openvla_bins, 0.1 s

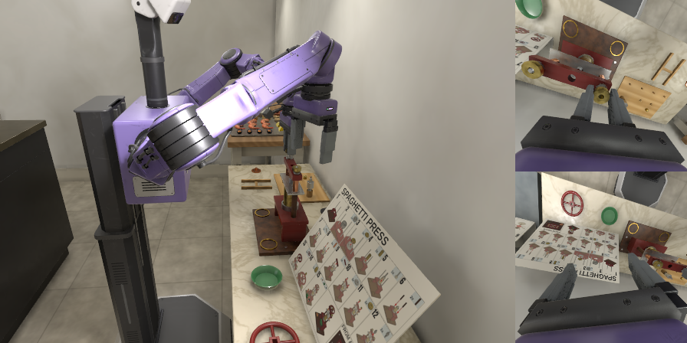R 123 -49 746, -1 91 41, -51 -36 78, 94. L 109 -76 1096, -1 91 41, -27 -40 88, 29. Base. Camera 673, 1 -91 -41

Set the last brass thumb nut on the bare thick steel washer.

128 128 128 128 128 128 255 128 129 129 128 128 128 1 128 128 128
